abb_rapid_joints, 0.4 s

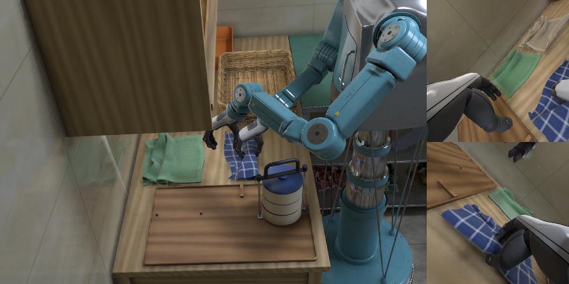R joints 17 0 -50 74 -20 -60 56, 423 3 17, 1 0 -100, 100 3 1, 32, tips 15 23 124, 21 70 125, 4 70 125. L joints 46 29 -60 95 28 -72 46, 501 123 167, -9 2 -100, -98 17 9, 52, tips 15 -13 124, 21 -80 125, 4 -80 125. Torso joints 454. Base. Camera 434 1413 1221, 6 -78 -63, -100 -2 -7
T_ROB_R: MoveAbsJ [17.2,-0.4,-50.3,73.9,-19.7,-59.8,56.4], vmax, fine, tool0;
T_ROB_R: g_MoveTo 31.8;
T_ROB_R: Set_thumb [15.2,23.5,124.4];
T_ROB_R: Set_index [20.9,70.4,124.9];
T_ROB_R: Set_middle [4.2,70.2,125.1];
T_ROB_L: MoveAbsJ [45.9,28.8,-60.5,94.8,28.4,-72.4,45.8], vmax, fine, tool0;
T_ROB_L: g_MoveTo 52.0;
T_ROB_L: Set_thumb [15.1,-13.3,124.1];
T_ROB_L: Set_index [21.4,-80.2,124.8];
T_ROB_L: Set_middle [4.1,-80.5,125.1];
Set_torso [453.7];
Set_base [0.0,0.0,0.0];

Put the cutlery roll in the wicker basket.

T_ROB_R: g_MoveTo 21.4;
T_ROB_R: Set_thumb [16.2,33.8,122.4];
T_ROB_R: Set_index [20.9,65.4,123.9];
T_ROB_R: Set_middle [4.2,66.9,124.1];
T_ROB_L: g_MoveTo 52.2;
T_ROB_L: Set_thumb [15.1,-12.8,124.0];
T_ROB_L: Set_index [21.3,-80.4,124.8];
T_ROB_L: Set_middle [4.1,-80.5,125.0];
